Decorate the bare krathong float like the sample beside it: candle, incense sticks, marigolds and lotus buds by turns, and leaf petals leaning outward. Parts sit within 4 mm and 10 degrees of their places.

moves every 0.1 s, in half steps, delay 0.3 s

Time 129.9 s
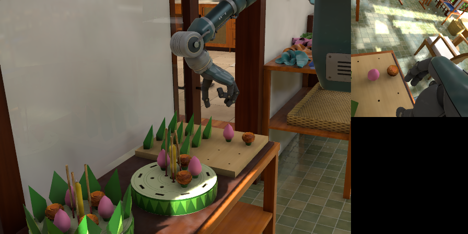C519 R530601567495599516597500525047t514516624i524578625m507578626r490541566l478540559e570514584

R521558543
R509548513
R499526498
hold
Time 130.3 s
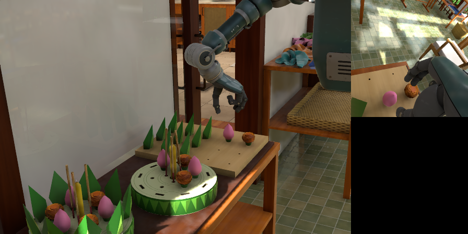C519 R538614585496599516596499527047t514516624i524578625m507578626r490541566l478540559e579523588

R500500496
hold
hold
hold
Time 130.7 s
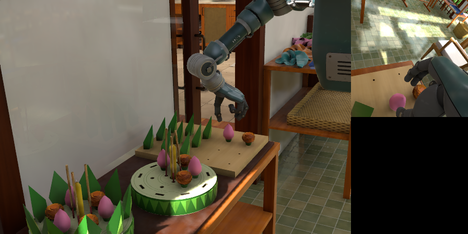C519 R538619586496599517596499527047t514516624i524578625m507578626r490541566l478540559e578525588

R500498496
hold
R500498496
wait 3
R501516497t501503500i500499500m500498499
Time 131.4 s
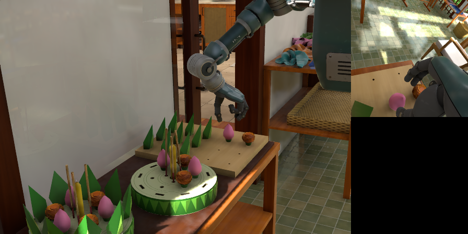C519 R538619586496599516596500527047t514516624i524578625m507578626r490541566l478540559e578525588

R499534498t501508500i499496500m500495499r500500497l501500498
R499544498t500501500i500499500m500499500r500499500l501500500e493538495
R500544496e501542497
R501538497e498534496
R501530497t500498500e496524496
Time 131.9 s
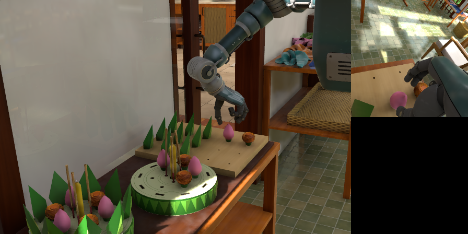C519 R538624586496599516596500527040t515520624i524575625m507575625r490541565l479540558e577529587

R501514497
hold
hold
hold
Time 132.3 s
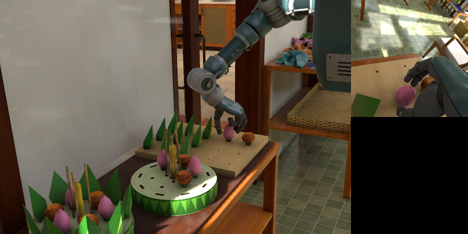C519 R538632586496599516596500527044t515517624i524576625m507577625r490540566l479539559e576534586

hold
hold
R502500499
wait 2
R501498497
hold
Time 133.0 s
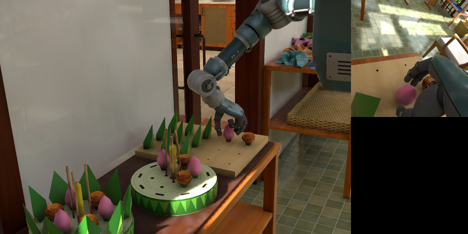C519 R538632586496599516596500527045t515517624i524576625m507577625r490540566l479539559e576534586

Rt500505500i500495500m500495500
hold
Rt500505500i500495500m500495500
Rt500504500i500495500m500495500
Rt500504500i500495500m500495500
Rt500504500i500495500m500494500
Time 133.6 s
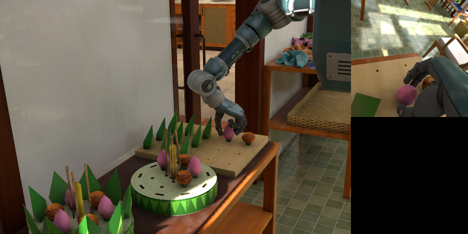C519 R538632586496599516596500527035t515521624i524572625m507572625r490540566l479539559e576534586

Rt500499500i500495500m500499500
Rt500503499i499499499m500498499
Rt500506499r500501498l500500498
Ri500499500m500497499r500500497
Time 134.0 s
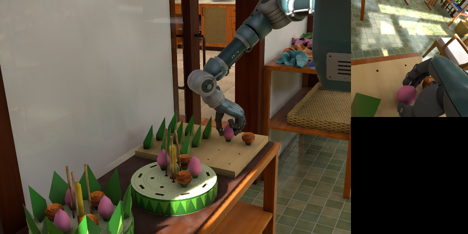C519 R538632586496599516596500527030t515522625i524567626m507568626r490540566l479539559e576534586

R501486497i500498500l500500497
R501464497r500500497
R498438492l500500498
R492416484501504502500
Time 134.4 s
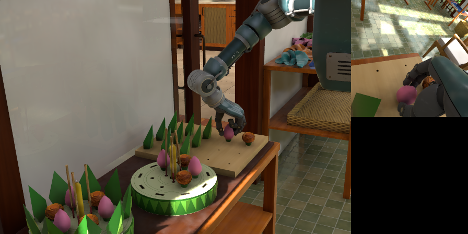C519 R538631586496599516596500527029t515524624i524567626m507568625r490540564l479540557e576534587

R480408465500514500500r499501499
R463416438500526500500
R448426417500536500500
R441434409499540498500
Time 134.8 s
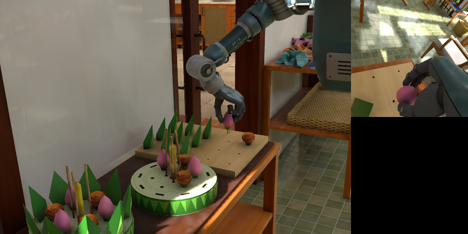C519 R535613581496599517598500520028t515524624i524567625m507567625r490540561l479540555e579526588

R442436406499540498500
R444436405500540500500
R444436405500540500500
R445438407500540500500e438454455
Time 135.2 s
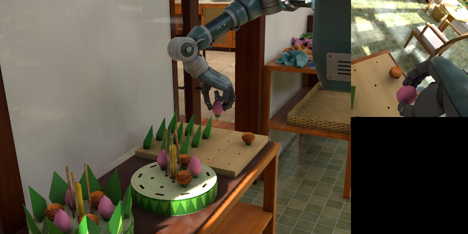C519 R525601565501599517600500496028t515524624i524567625m507567625r490541561l479540555e567523583

R443438408500540500500e438450451
R440436407501542502500
R442440406500542500500
R444442405498542501500
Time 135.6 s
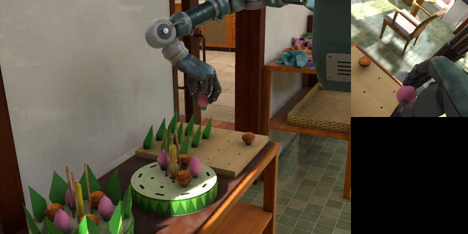C519 R513587545506598517594500467027t515525624i524567625m507567625r490541561l478540555e555516574

R440446402498542501500
R440454400500542500500
R438470397500544500500
R438494397501544502500
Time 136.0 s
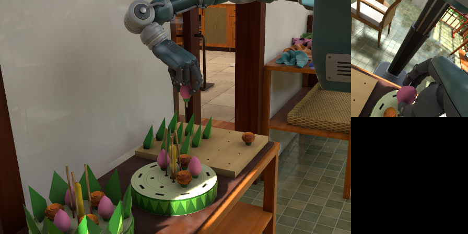C519 R501575525511598513580499439027t515525624i524567625m507567625r490541561l478540555e545513564

R448532412501538502500
R462574436501528502500
R480608465499516503500
R494624487499506503500
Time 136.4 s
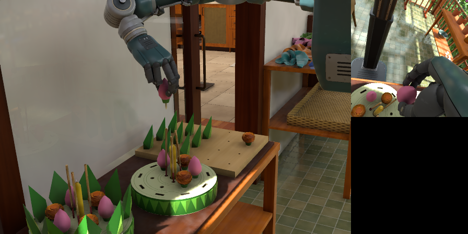C519 R487575502515598510555500417027t515525624i524567625m507567625r490541561l478540555e536514552

R502624499
R504616500
R504596498
R504570498
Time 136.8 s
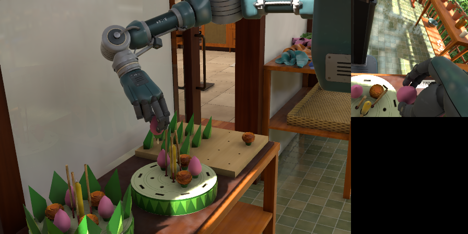C519 R485600500515598508551499414027t515525624i524567625m507567625r490541561l478540555e533528548

R502542499
hold
R501502497
hold
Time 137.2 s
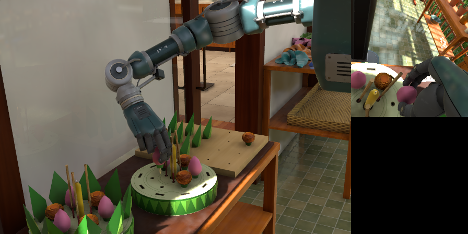C519 R486613500515599508551499414027t515525624i524567625m507567625r490541561l478540555e532538545

hold
R504514498
R504528500
R504532500
R502528499e501528488
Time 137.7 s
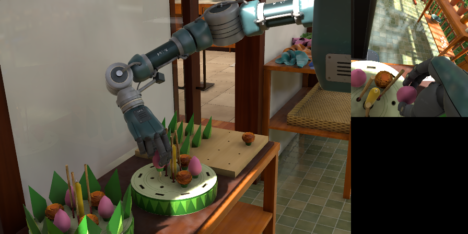C519 R485614500515599508552500414027t515525624i524567625m507567625r490541561l478540555e532539544

R503528496e503532487
R503526496e503530487
R503524496e502526486
R501522497e502524486
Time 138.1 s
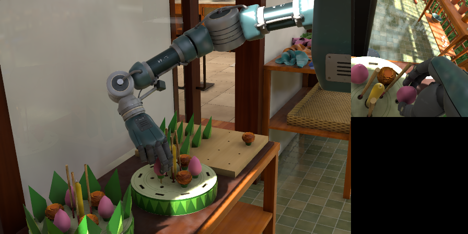C519 R486621500515599508551499414027t515525624i524566625m507567625r490541561l478540555e533544543

R502514499
hold
hold
hold
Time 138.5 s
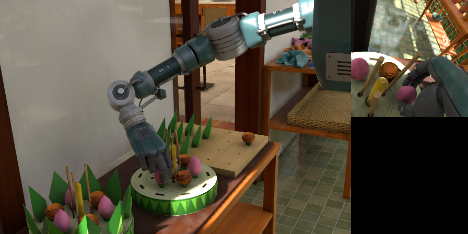C519 R486626500515599508551499414027t515525624i524566625m507567625r490541561l478540555e533548541

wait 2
R501502497t500501500i500499500m500499500e502510495
Rt500499500i500501500m500501500e504512496
R503500496t500498500i500502500m500502500
R502496499t500498500i500503500m500503500e504510498
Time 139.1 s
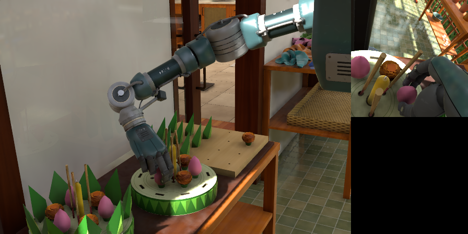C519 R486626500515599508552500414027t515525624i524566625m507567625r490541561l478540555e533549541

Rt500497500i500503500m500503500e504512498
R504496498t500495500i500506500m500506500r500500501l500500501
R503490496t500493500i500508500m500508500r500500502l500500502e502504499
R501464497t500495500r500499503e503490510
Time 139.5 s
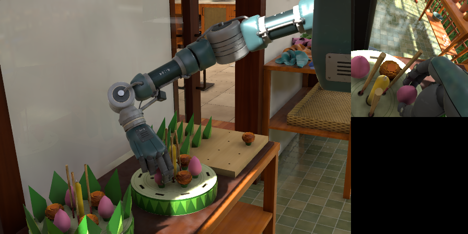C519 R486626500515599508551500414031t515523624i524569625m507569625r490541561l478540555e534551541

R501436497i500504500r500500502l500500502
R500404500r500500502
R504384498r500500502l501500502
R507374505500502500500
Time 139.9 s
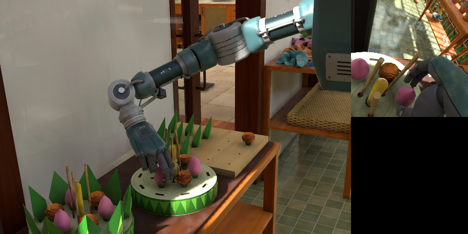C519 R486619500514599508551500414046t515516624i524577625m507578625r490540564l478540557e535548544

R519380515
R542412544499504498500
R567448572499508498500
R581486592499510498500
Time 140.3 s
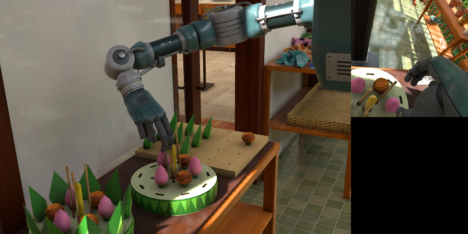C519 R487597501514599508551500414047t515516624i524578625m507578625r490540566l479539559e537536553

R586510593500510500500
R585530590501510497500
R581538587501508497500
R580542585500508500500
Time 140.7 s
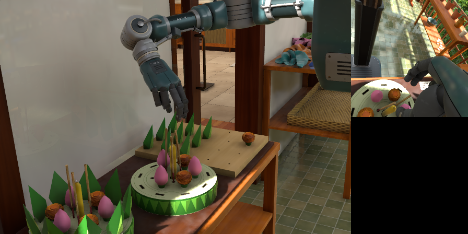C519 R500588517514599507546500411047t515516624i524578625m507578625r490540566l479540559e553533573

R581542587500508500500
R582542589501510497500
R579542588501510497500
R580542585500508500500
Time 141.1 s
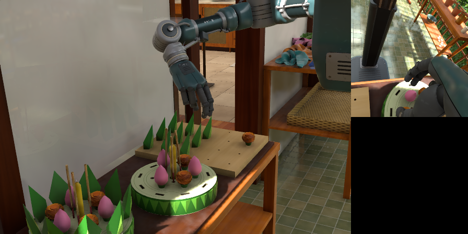C519 R518596536515599506540500408047t515516624i524578625m507578625r490540566l479540559e574535585

R581542587500508500500
R581542587502508499500
R578544586502508499500
R569548577502508499500
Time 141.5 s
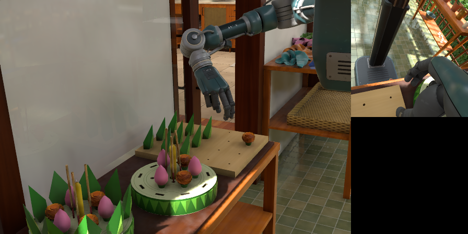C519 R535605555516599505534499406047t515516624i524578625m507578625r490540566l479540559e594537591

R559554565502508499500
R534554537e515506499
R512548512
R499526498
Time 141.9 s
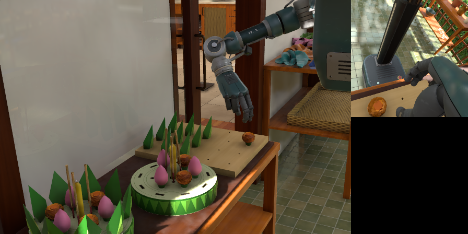C519 R550615573516599504528500404047t515516624i524578625m507578625r490540566l479540559e607538592

R500508496
hold
hold
R502520499
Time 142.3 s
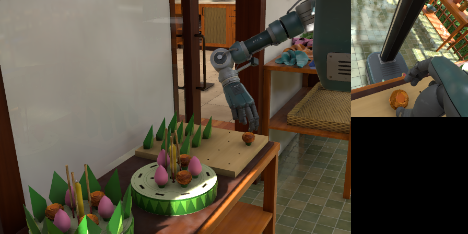C519 R553623577517598504527500404047t515516624i524578625m507578625r490540566l479540559e606539592

R502540499
R502546499
R502538499
R501524497
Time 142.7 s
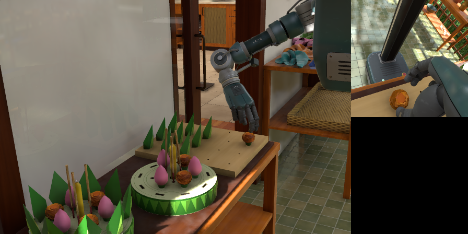C519 R553626577517598505527500404047t515516624i524578625m507578625r490540566l479540559e605541591

hold
hold
hold
Rt500505500i500495500m499495500
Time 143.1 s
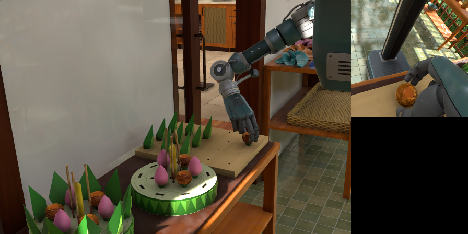C519 R553633577517598504527500404047t515516624i524578625m507578625r490540566l479540559e603544591

hold
Rt500505500i500495500m500495500
Rt500504500i500495500m500495500
Rt500504500i500495500m500495500
Rt500504500i500495500m500495500
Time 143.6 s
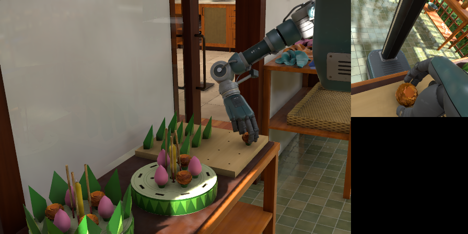C519 R553633577517598505527500404039t515520624i524573625m506574625r490540566l479540559e603544591

Rt500499500i500495500m500499500
Rt500504499i500499500m500498499
R501486497t501505499r500501498l500500498
R501462497t501507499i499499499m500497499r500500497
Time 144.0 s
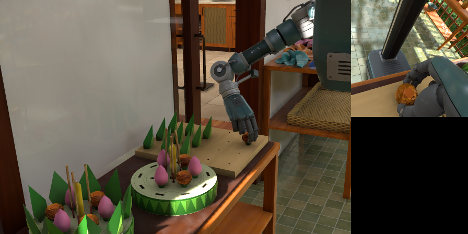C519 R553633577517598505527500404032t515522625i524568626m506569626r490540566l479540559e603544591

R496434493i499497499r500500497l500500497
R488412484500502500500r500500497
R466406468500506500500l500500498
R440416447500510500500r500501498
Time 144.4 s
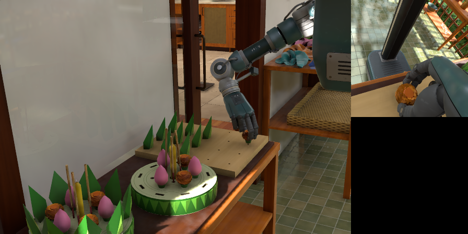C519 R553628577517598505527500404031t515523624i524569625m506569625r490540564l478540558e606541592

R421426430500512500500
R414432425499514498500e438486497
R413436423500516500500e435484494
R415436424500516500500
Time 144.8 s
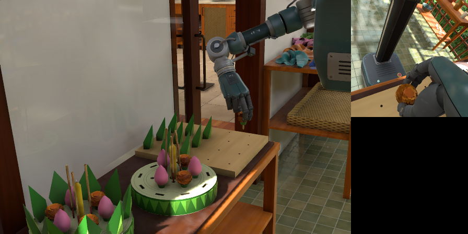C519 R544610569516599504522500402030t515524624i523568625m506569625r490541561l478540555e602536592

R415436424498514501500
R415436424498514501500
R414436425501514502500t499504500i500498500
R414438425501514502500
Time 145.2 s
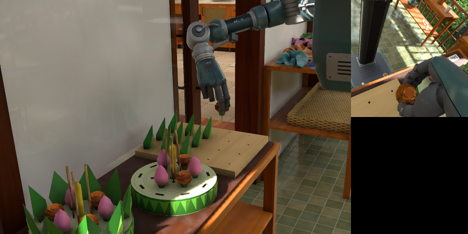C519 R526596553518598502511500401029t515524624i523568625m506568625r490541561l478540555e587533590

R413440423500516500500
R412446421500516500500
R410456417500516500500
R407468416499516503500
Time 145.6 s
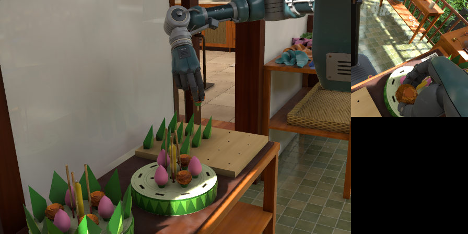C519 R507583538517598500501500400029t514524625i524568625m506568625r490541561l478540555e570529584

R412502421499514503500
R425546434501512502500
R450590453501510502500
R478616478
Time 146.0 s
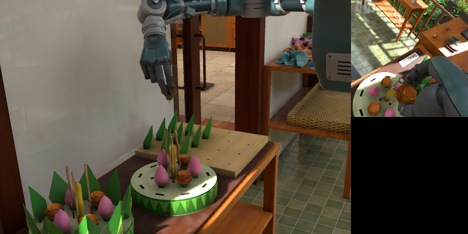C519 R485575518517598498488500401029t514524625i524568625m506568625r490541561l478540555e553527573

R497628495
R504624500
R504604498
R501576497
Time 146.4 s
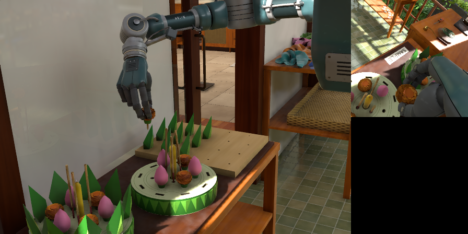C519 R478594512517598497484500401029t514524625i524568625m506568625r490541561l478540555e547538566

R501544497
R502518499502500499500t501504499
hold
hold
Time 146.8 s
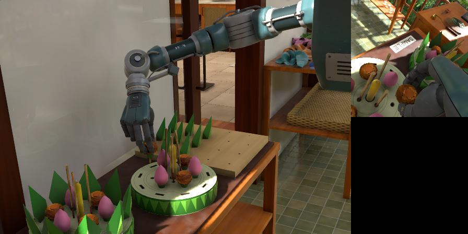C519 R478614512517599497484499401029t514524625i524568625m506568625r490541561l478540555e546547562

hold
R503514496
R503528496
R503532496
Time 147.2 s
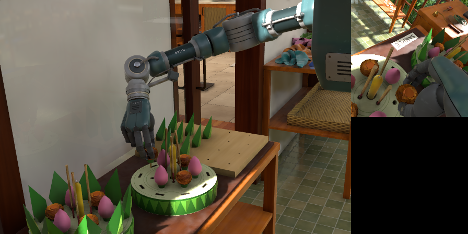C519 R479615513517598497484500401028t515525624i524568626m506568625r490541561l478540555e546547562

R501528497
R503528496
R503526496
R502524499501500502500
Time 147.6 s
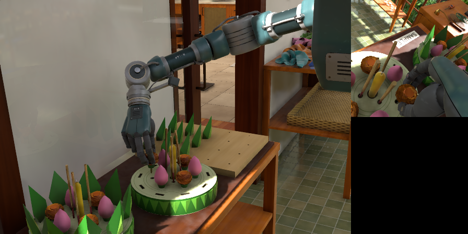C519 R479620512517598497484500401028t515525624i524568626m506568625r490541561l478540555e546550560

R501522497
R501514497
hold
hold
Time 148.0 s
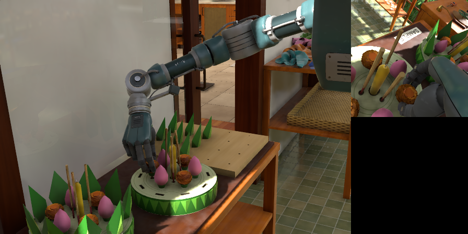C519 R479626512517599497484500401028t515525624i524568625m506568625r490541561l478540555e546553559

Rt500502500
R501502497t500501500i500499500m500499500
R501500497t500499500i500501500m500501500
Rt500499500i500502500m500502500
